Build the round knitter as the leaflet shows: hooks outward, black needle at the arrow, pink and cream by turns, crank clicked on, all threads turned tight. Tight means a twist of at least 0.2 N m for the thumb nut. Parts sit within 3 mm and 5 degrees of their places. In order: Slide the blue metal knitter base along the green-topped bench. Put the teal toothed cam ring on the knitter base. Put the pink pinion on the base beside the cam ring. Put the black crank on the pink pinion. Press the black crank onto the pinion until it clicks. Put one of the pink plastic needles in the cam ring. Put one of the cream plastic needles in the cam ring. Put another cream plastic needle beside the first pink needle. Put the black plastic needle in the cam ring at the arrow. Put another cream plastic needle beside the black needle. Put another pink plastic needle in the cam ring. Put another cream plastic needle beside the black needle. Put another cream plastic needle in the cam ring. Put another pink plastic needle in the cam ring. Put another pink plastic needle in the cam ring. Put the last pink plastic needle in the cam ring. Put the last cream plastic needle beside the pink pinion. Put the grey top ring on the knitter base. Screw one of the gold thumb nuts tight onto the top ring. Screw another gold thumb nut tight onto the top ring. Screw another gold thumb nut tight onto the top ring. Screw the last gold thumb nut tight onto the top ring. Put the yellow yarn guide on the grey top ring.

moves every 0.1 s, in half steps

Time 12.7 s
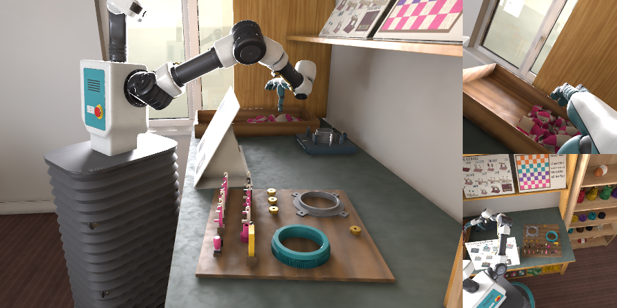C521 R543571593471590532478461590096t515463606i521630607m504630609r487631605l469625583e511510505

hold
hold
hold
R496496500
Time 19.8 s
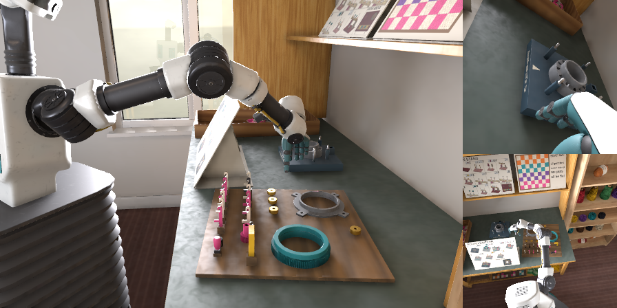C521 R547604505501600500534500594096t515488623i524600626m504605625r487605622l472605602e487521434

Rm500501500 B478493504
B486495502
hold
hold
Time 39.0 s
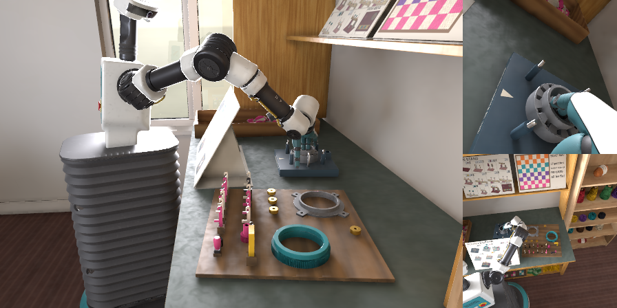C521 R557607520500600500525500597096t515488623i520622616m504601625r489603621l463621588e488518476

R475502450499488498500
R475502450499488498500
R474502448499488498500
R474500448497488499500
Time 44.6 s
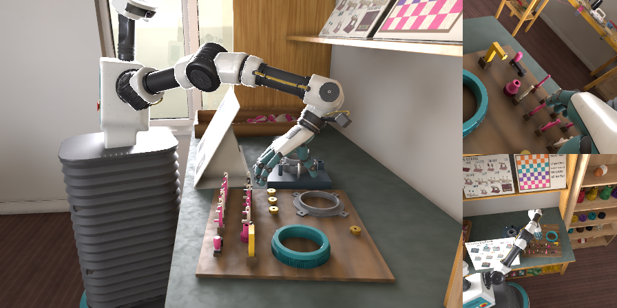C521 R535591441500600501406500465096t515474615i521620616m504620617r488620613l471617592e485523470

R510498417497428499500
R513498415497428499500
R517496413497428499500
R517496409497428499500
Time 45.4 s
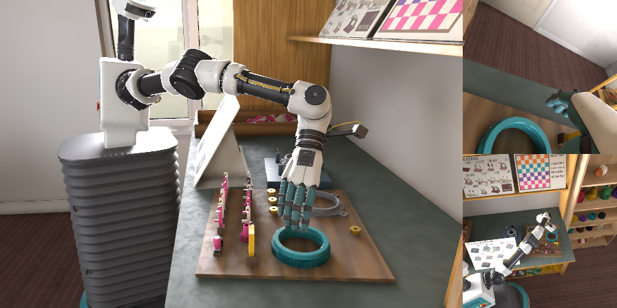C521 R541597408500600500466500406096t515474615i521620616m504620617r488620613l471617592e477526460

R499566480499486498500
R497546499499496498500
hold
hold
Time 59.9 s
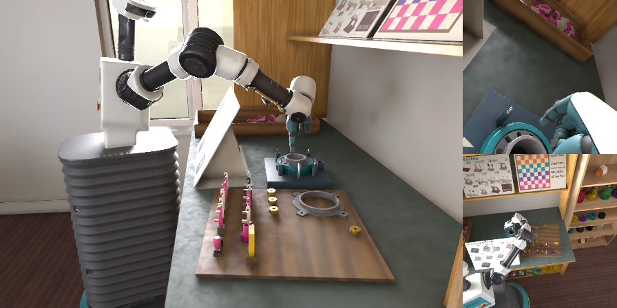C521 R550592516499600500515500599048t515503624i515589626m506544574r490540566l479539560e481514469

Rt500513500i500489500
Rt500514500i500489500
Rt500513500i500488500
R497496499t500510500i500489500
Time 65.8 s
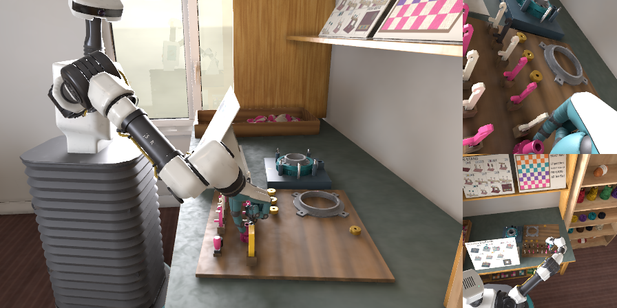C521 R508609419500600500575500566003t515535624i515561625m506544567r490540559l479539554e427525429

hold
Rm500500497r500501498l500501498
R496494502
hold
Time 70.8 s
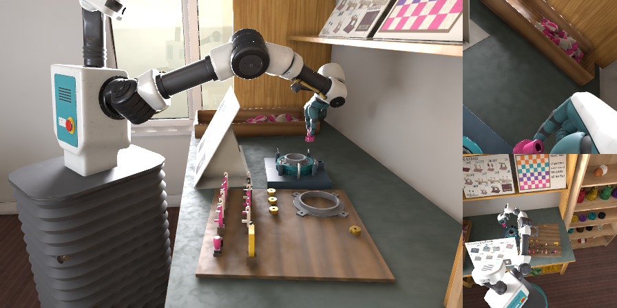C521 R569585533500600501490499600003t515535624i515561625m507545563r490543555l478542551e510515469

R478496488500476500500
R460496478500452500500
R450496466500434500500
R452496462500432500500
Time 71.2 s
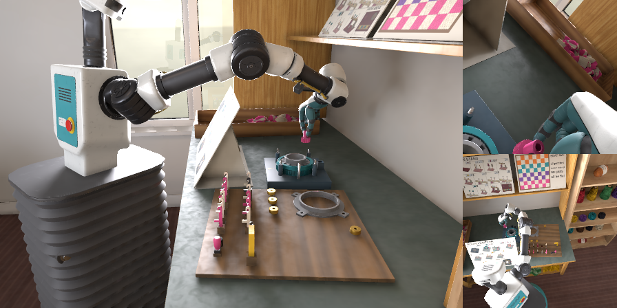C521 R564585529500600501466499594003t515535624i515561625m507545563r490543555l478542551e510516468

R456496458500432500500t499512496
R458496454500434500500
R462496450498434500500
R466496446498432500500
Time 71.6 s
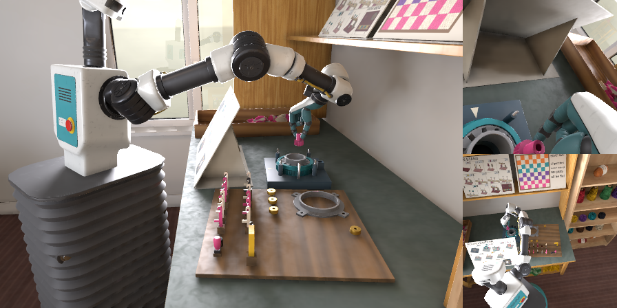C521 R557585520500600501429500570003t514534624i515561625m507545563r490543555l478542551e510517468

R470496444498432502500
R476496442498432502500
R482496440498434500500
R486496438498434500500
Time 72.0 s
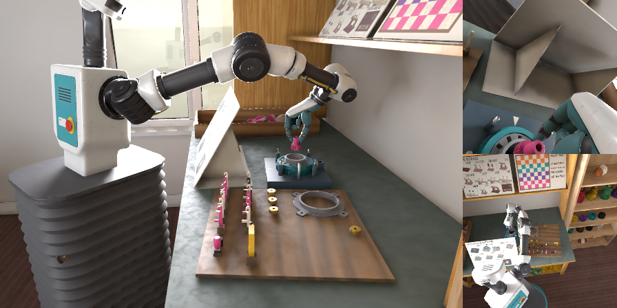C521 R552585509500600501405500532003t514534624i515561625m507545563r490543555l478542551e511517470

R492498436498432500500t502512496
R496500440498434502500
R500512448498442502500
R504522458498454500500
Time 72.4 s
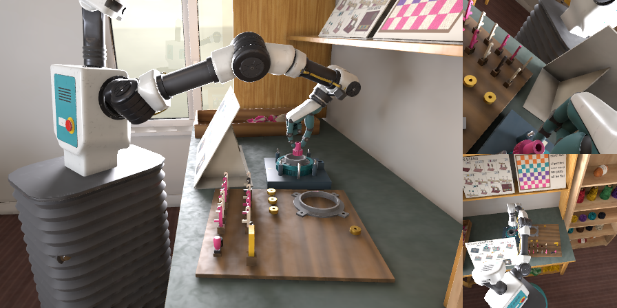C521 R552586498499600501400499490003t515534624i515561625m507545563r490543555l478542551e511517470

R502520474498472500500
hold
hold
hold
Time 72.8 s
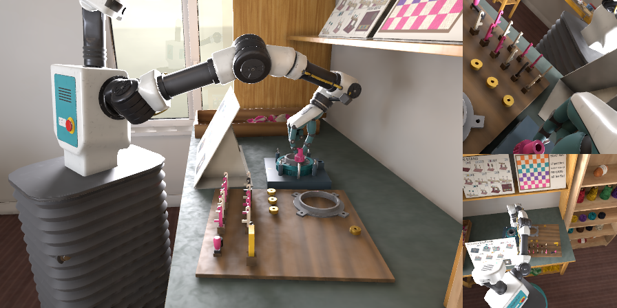C521 R553589495499600500402499478003t515534624i515561625m507545563r490543555l478542551e511518471

hold
R496498500
R496502500502500498500
R496506500
R496508500502500498500
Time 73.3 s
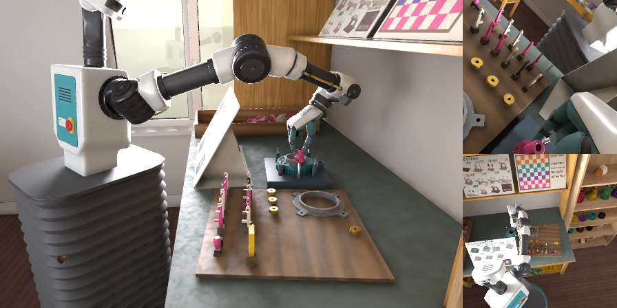C521 R553590495500600500402500478003t515534624i515561625m507545563r490543555l478542551e511518470

R498508500
R498508500
R498508500
R496508500
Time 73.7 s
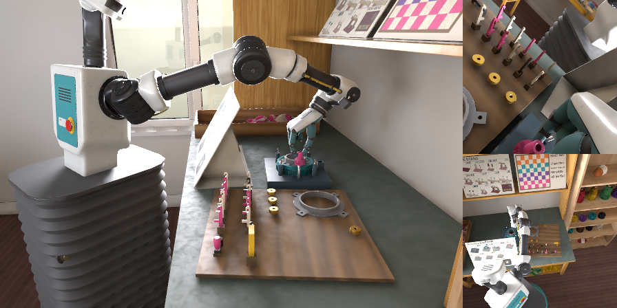C521 R553592495500600501402500478003t515534624i515561625m507545563r490543555l478542551e511519471

R496508500
R496508498
R496508498
R496510500
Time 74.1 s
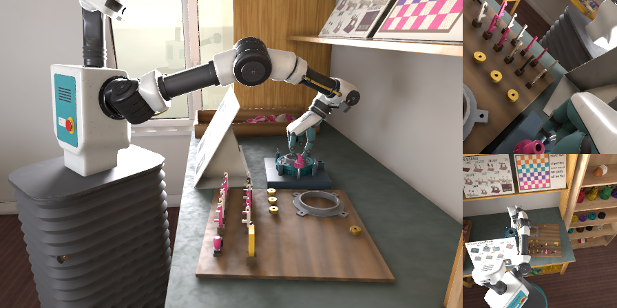C521 R553595495500600501402500478003t515534624i515561625m507545563r490543555l478542551e512520471

R496510500
R496508500
R496508500
R496508500
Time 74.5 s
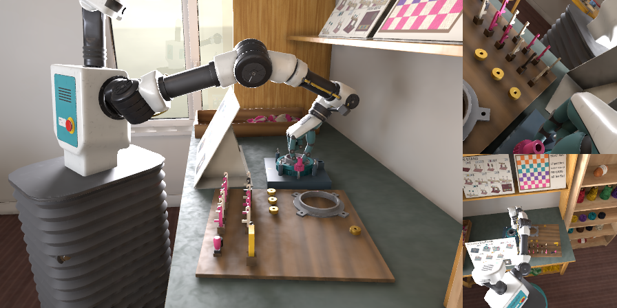C521 R553597495500600501402500478003t515534624i515561625m507545563r490543555l478542551e512521471

R496508500
R496508500
R496508500
R496510500
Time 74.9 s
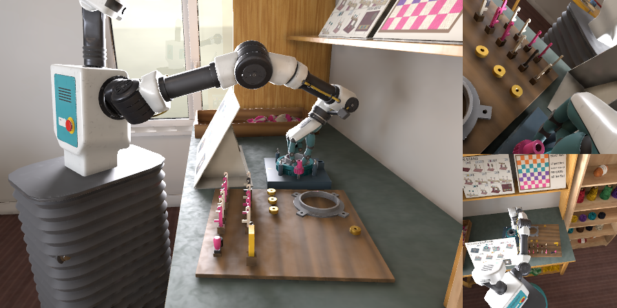C521 R553600495500600501402500478003t515534624i515561625m507545563r490543555l478542551e512522471

R498508500
R498508500
R496508500
R496508498
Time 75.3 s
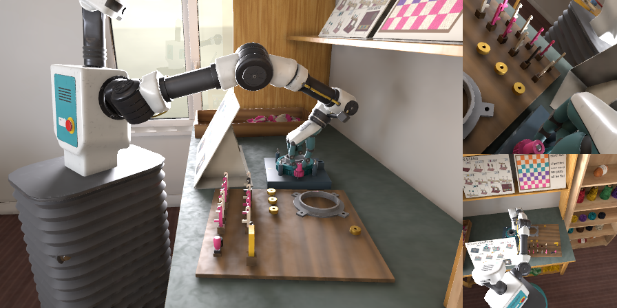C521 R553602495500600501402500478003t515534624i515561625m507545563r490543555l478542551e513523472

R496508498
R498508500
R496508500
R496504500
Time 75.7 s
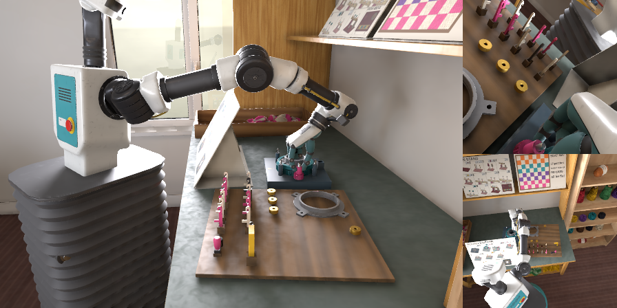C521 R553605495500600501402500478003t515534624i515561625m507545563r490543555l478542551e513524473

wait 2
Rt500507498i501494498
Rt500501500i500500501
Rt500498500i500502500
Rt500496500i500504500
hold
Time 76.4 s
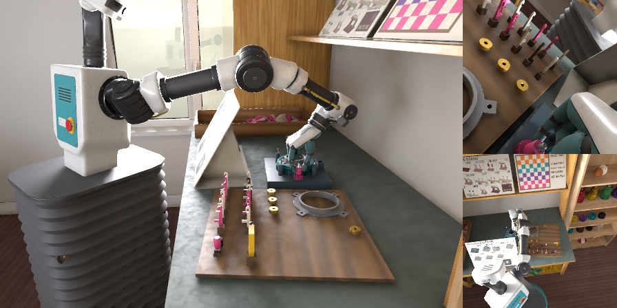C521 R553605495500600501402500478007t515532624i516563625m507545563r490543555l478542551e513525472

hold
Rt500497500m500498503r500498504l501498503
Rm500499503l501497505
Ri500501500m500499507r500498507l500499503
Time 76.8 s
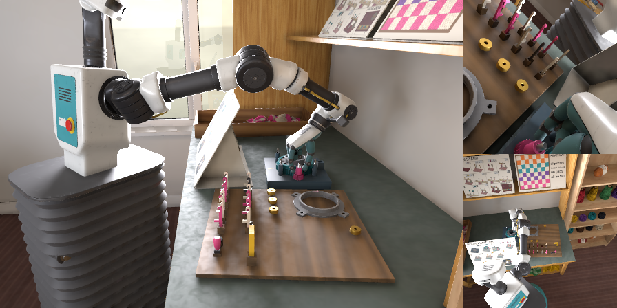C521 R553605495500600501402500478011t515528624i515566625m507544565r490542559l478540553e513525472

Rm500500504r500500504l500499505
Rt500499500r500500502
Rm500500502r500500502l501499504
Rr500500502l501500502
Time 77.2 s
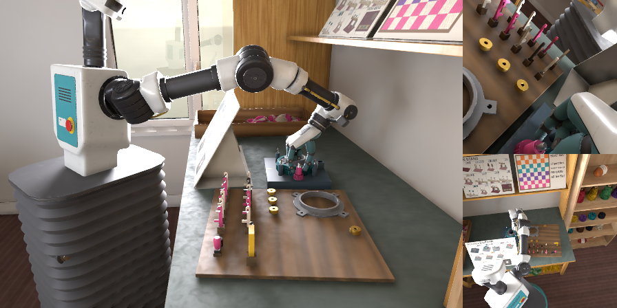C521 R553605495500600501402500478012t515527624i515567625m507543570r490541563l478539559e513525472

R496494500t500497500i499502500m500500502
R496484500m500500502r500500502
R496474500m500500502
R496460500m500500502
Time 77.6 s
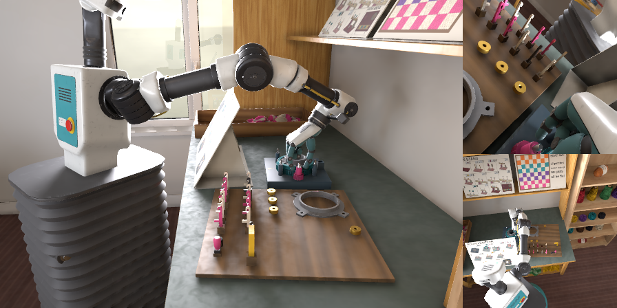C521 R553603495500600501402500478016t515525624i515569625m507543572r490541565l479539559e513524472

R496452500m499500502r500499501
R496444500
R496442500m500500501
R496458500
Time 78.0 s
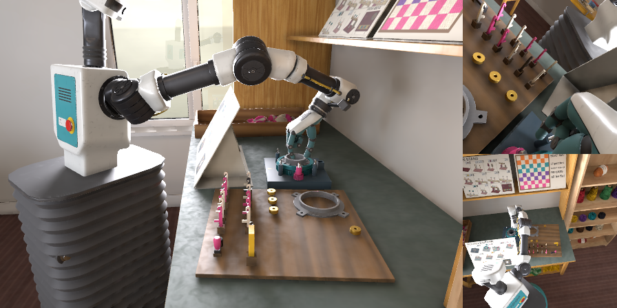C521 R553592495500600501402500478016t515525624i515569625m506543574r490540566l479539559e511519470

hold
R498496498
hold
hold
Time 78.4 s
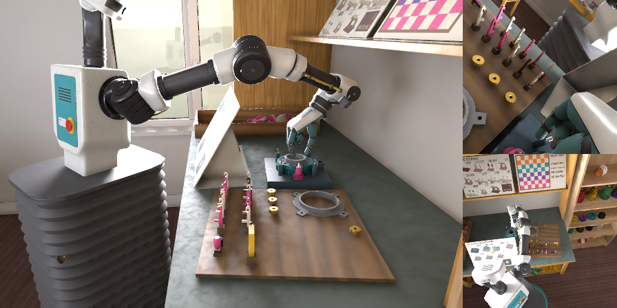C521 R553591495500600501402500478016t515525624i515569625m507543574r490540566l479539559e511519470

B499499500
B495498500
B490495500
B484492500
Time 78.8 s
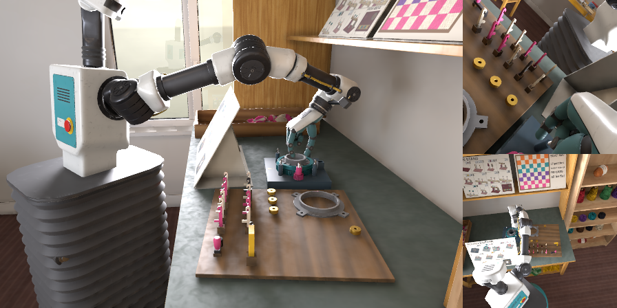C521 R552591492500600500402500478016t515525624i515569625m507543574r490540566l479539559e510519468

R494494496 B479489500
B473486500
B469483500
B465481500
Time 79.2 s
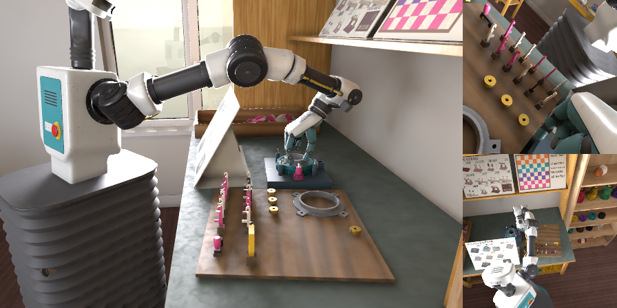C521 R549591479500600501402500478016t515525624i515569625m507543574r490540566l479539559e508519456

B461480499
B456478499
B453476500
B451474500
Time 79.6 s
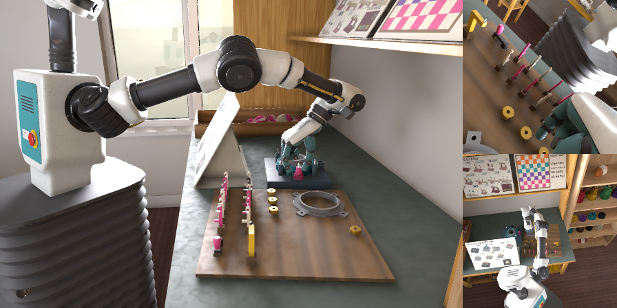C521 R543591460500600501402500478016t515525624i515569625m507543574r490540566l479539559e502518437

B449474500
B448473499
B447473500
B447472500
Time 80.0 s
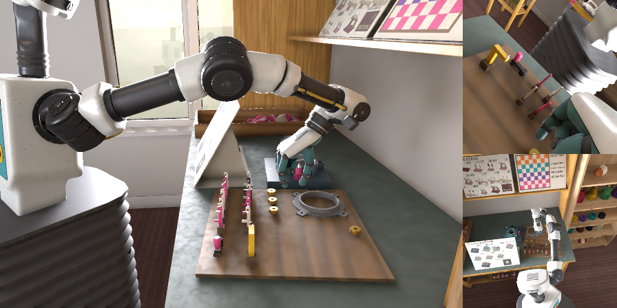C521 R537591436500600501402500478016t515525624i515569625m507543574r490540566l479539559e496519414

B448473500
B448473499
B449474499
B452475500
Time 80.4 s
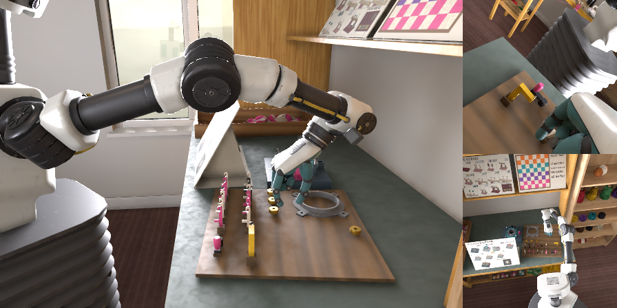C521 R531591413500600501402500478016t515525624i515569625m507543574r490540566l479539559e490519391

B456477500
B459479500
B462481500
B467483500
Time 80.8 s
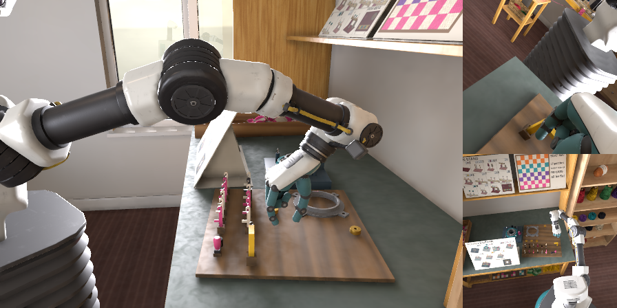C521 R527591397500600501402500478016t515525624i515569625m507543574r490540566l479539559e485519373

B472485499
B476487499
B481490500
B487493500
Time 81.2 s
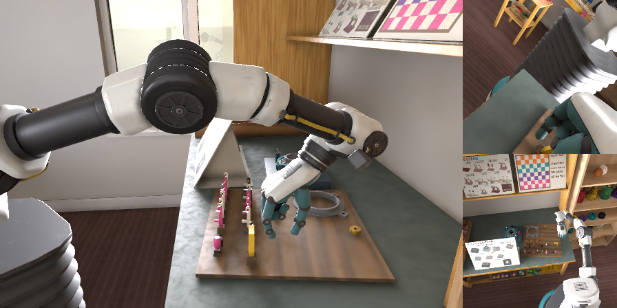C521 R524591385500600501402500479016t515525624i515569625m507543574r490540566l479539559e482519361

B493497500
hold
hold
hold
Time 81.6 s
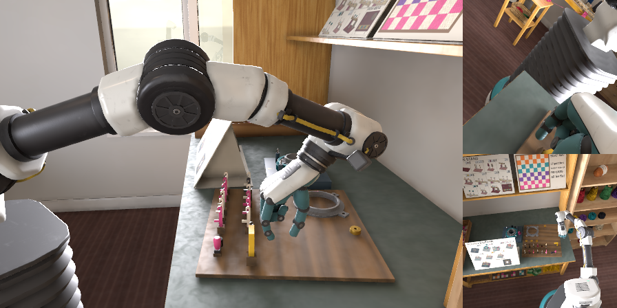C521 R523591384500600501402500479016t515525624i515569625m507543574r490540566l479539559e481519359

hold
hold
hold
hold
hold
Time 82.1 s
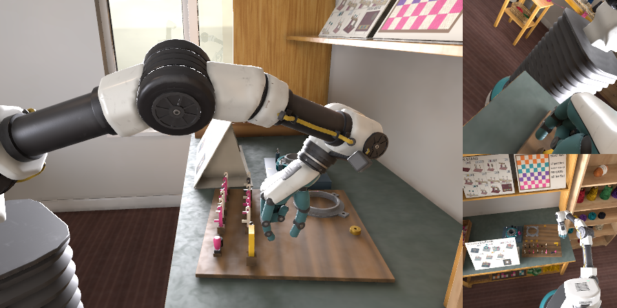C521 R523591384500600501402500479016t515525624i515569625m507543574r490540566l479539559e481519359

R484496484500474500500
R472496468500446500500
R466496460500430500500
R470494462500428500500
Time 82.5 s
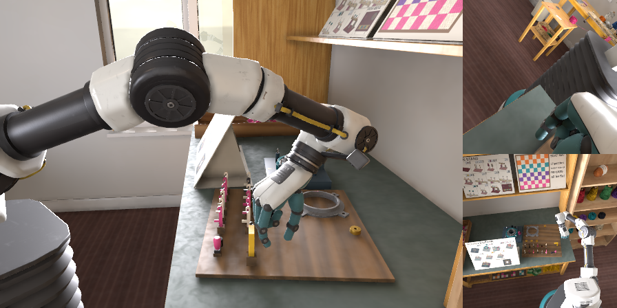C521 R520591379500600501412500453016t515525624i515569625m507543574r490540566l479539559e479514356

R476496468498428500500
R482496472498428500500
R486496478498428500500
R488496482500428500500
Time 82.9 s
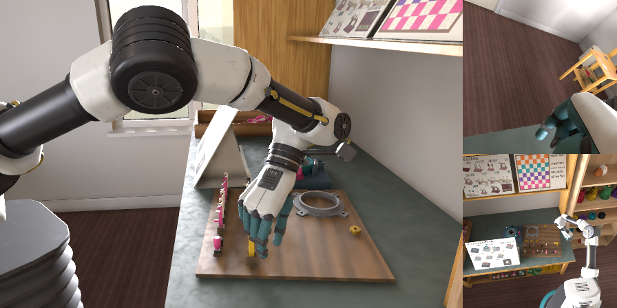C521 R516591373500600500444500417016t515525624i515569625m507543574r490540566l479539559e476509350

R488496490500430500500
R490496496500430498500
R492496502498430498500
R492496508498430500500
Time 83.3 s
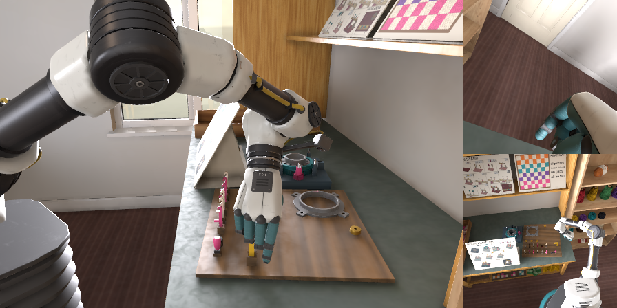C521 R515591372500600501483501402016t515525624i515569625m507543574r490540566l479539559e473505345

R492496514498430500500
R490496520500430500500
R486496526500430498500
R484496532500428500500
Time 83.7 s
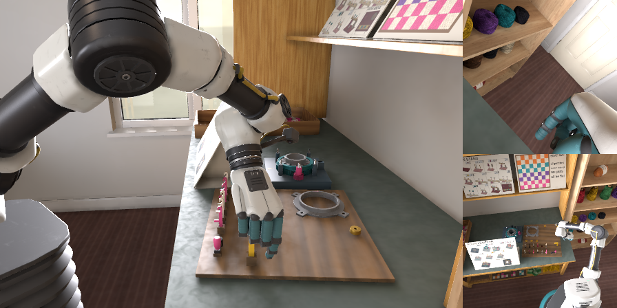C521 R514591376500600500535500406016t515525624i515569625m507543574r490540566l479539559e470503341

R480496538500428500500
R478496542500428500500
R472496546502430498500
R468496550502430498500
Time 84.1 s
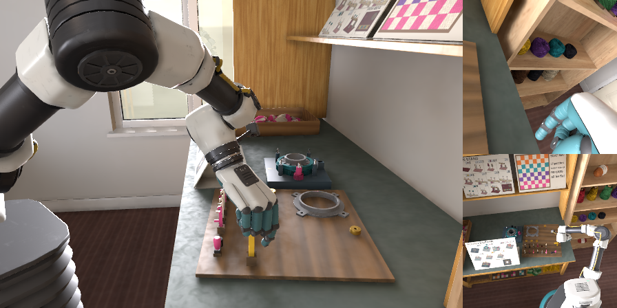C521 R510591383500600500575500433016t515525624i515569625m507543574r490540566l479539559e467501338

R462496554500430500500
R456496554500430500500
R450496556500428500500
R444500558502428500500
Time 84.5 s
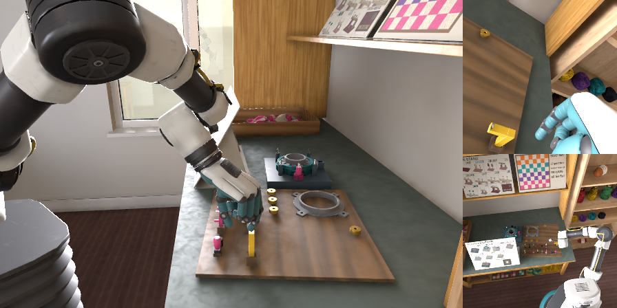C521 R502591394500600499597500476016t515525624i515569625m507543574r490540566l479539559e464499335

R440508556502430500500
R436522554502436500500
R452544538502454500500
R474560522500476500500
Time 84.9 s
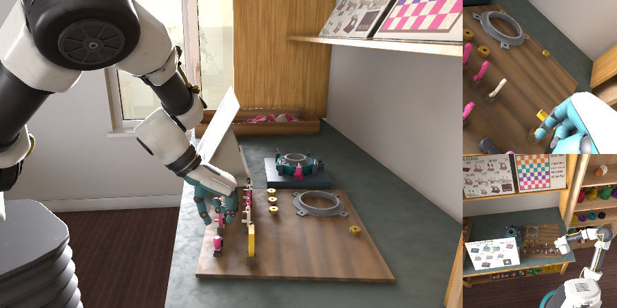C521 R492596403500600499598500517016t515525624i515569625m507543574r490540566l479539559e463495340

R492546508
R496520504
hold
hold
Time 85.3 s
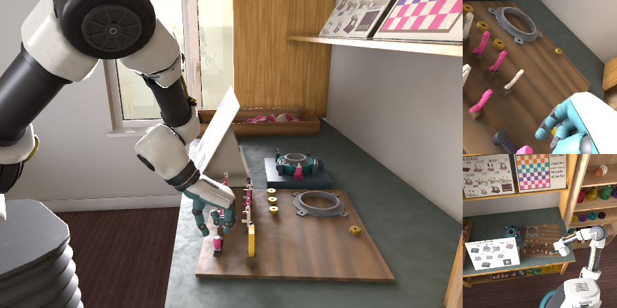C521 R491602404500600499598500520016t515525624i515569625m507543574r490540566l479539559e465493348

hold
hold
hold
R498498504
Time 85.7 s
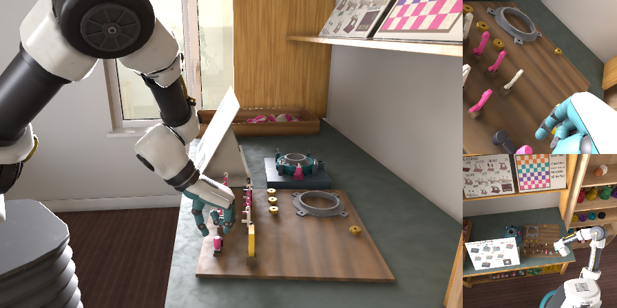C521 R491602404500600500598500520016t515525624i515569625m507543574r490540566l479539559e465493348

hold
hold
hold
hold
R498512498
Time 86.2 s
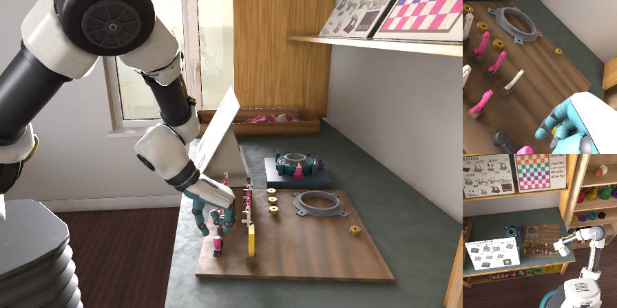C521 R491602404500600500598500520016t515525624i515569625m507543574r490540566l479539559e465492349

R500526498
R500536498
R500532500
R496520502502498500500
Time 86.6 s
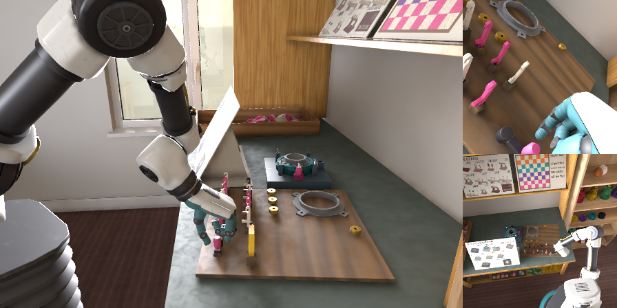C521 R492608404500600500598500520016t515525624i515569625m507543574r490540566l479539559e467493356

hold
hold
hold
hold
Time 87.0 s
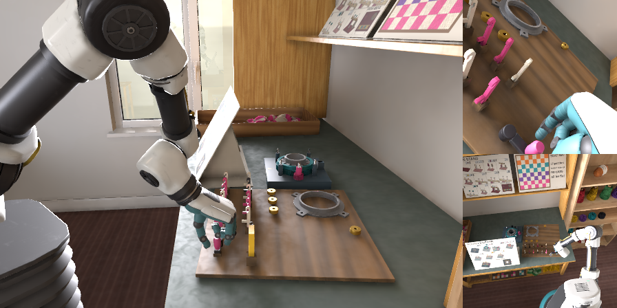C521 R491610404500600501598500521016t515525624i515569625m507543574r490540566l479539559e467494357

Rt500511500i501488500
hold
Rt500510500i501492500
Rt500500501
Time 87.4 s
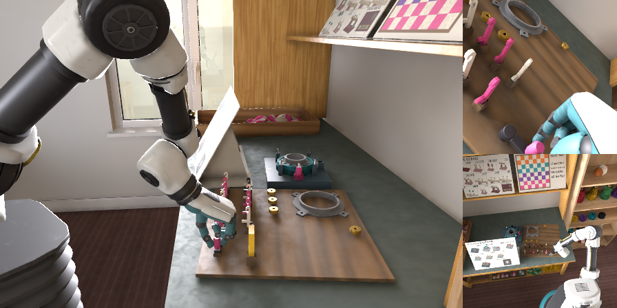C521 R491610404500600500598500521004t515533624i515560626m507543574r490540566l479539559e467494357

Rt501503499i501493498r500500499
Rt501510496i502486495m500500497r500500497l500500498
Rt502516494i503483493l501500497
Ri503485494m500500497r500500497
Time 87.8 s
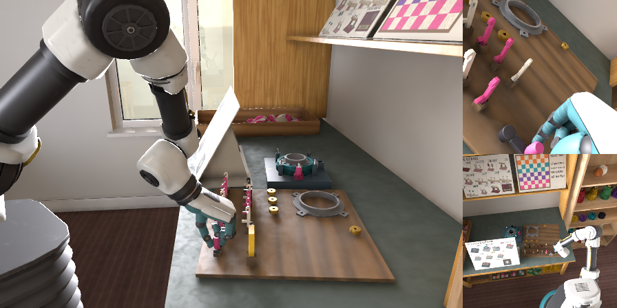C521 R491610404500600501598500521002t515533624i516558625m507543572r490540564l479539558e467494357

Rt502517494i503484494m500500497r500500497l501501497
Rm500500497r500500497
Rm500500497r500500497l500500498
Rt502516495m500500497r500501497l500500498
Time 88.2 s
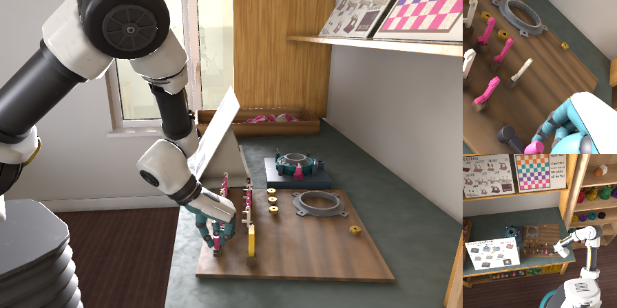C521 R491610404500600500598500521002t515534624i517558625m507543568r490540561l479540555e467494357

hold
R498492500m500500497r500501497l500501498
R498470500500500498500
R498440500
